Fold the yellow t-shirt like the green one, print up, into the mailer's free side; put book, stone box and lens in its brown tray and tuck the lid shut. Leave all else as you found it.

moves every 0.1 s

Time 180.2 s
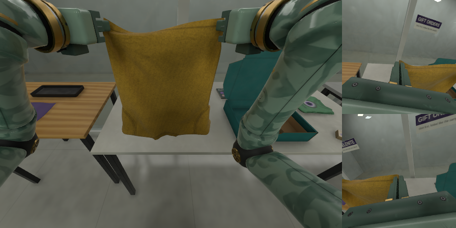C544 R531518343473515595596500528003e555581295 L463518341524515596597500475002e407568292 E500543

hold
hold
hold
hold
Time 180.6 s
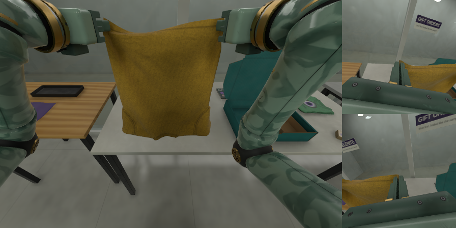C544 R531518343473515595596500528003e555581295 L463518341524515596597500475002e407568292 E500543

hold
hold
hold
hold
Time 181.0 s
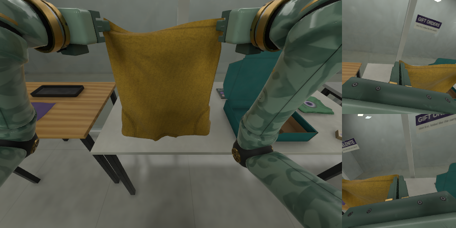C544 R531518343473515595596500528003e555581295 L463518341524515596597500475002e407568292 E500543

hold
hold
hold
hold
hold
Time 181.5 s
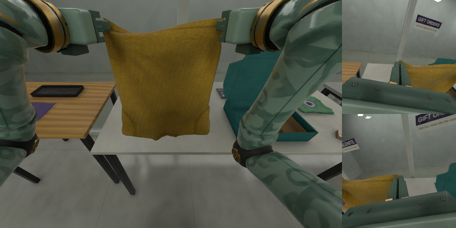C544 R531518343473515595596500528003e555581295 L463518341524515596597500475002e407568292 E500543

hold
hold
hold
hold
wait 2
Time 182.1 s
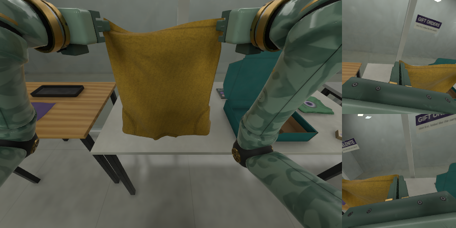C544 R531518343473515595596500528003e555581295 L463518341524515596597500475002e407568292 E500543

hold
hold
hold
hold
